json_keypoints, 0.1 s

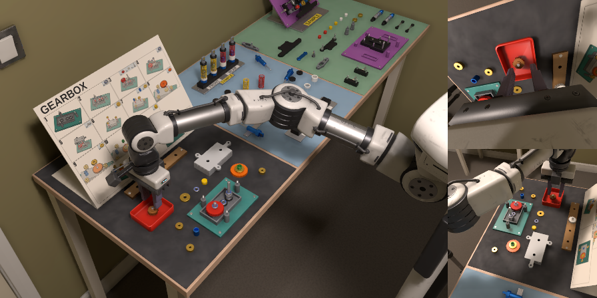R 673 490 51, 0 0 -100, 98 22 0, 32. Camera -7 815 952, 55 -45 -70, -64 -77 0
{"arm": {"points": [673.7, 489.5, 171.3, 647.8, 484.0, 51.4, 699.0, 495.3, 51.3]}}

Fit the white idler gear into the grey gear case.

{"arm": {"points": [707.3, 465.5, 179.3, 679.4, 459.7, 59.4, 734.5, 471.8, 59.3]}}
